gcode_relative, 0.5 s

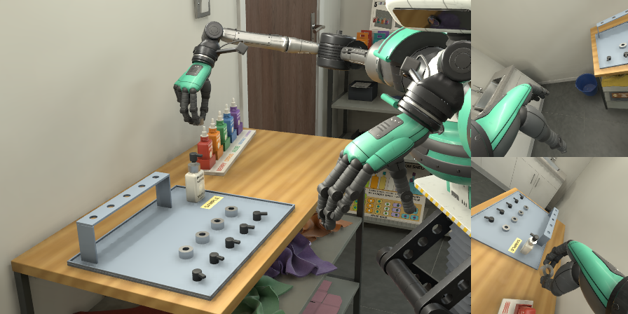R 522 -447 180, 0 1 -100, 65 76 1, 22, tips 15 27 124, 24 64 125, 7 65 125, -10 43 56, -22 42 51. L 370 363 274, 0 0 -100, -100 0 0, 96, tips 15 12 123, 21 -106 124, 4 -106 125, -13 -107 122, -28 -104 102. Base. Camera 653 1094 636, -14 -93 -34, -99 16 -3

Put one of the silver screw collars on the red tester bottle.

T1 G91 G1 X-20.4 Y-80.3 Z-18.9 A-0.3 B0.0 C4.1 S7.6
